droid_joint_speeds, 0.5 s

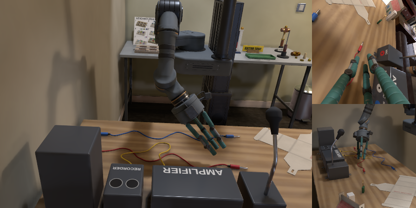R joints -33 -55 64 92 -81 -47 136, 9 567 84, -64 28 -71, -66 28 70, 31. Torso joints 785. Base. Camera 234 1310 588, -1 -91 -43, -100 -1 5

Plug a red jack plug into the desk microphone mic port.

[-0.35, 0.36, 0.28, -0.45, -0.46, -0.29, 0.23, 0.76, 0.000, 0.000, 0.000, 0.000]
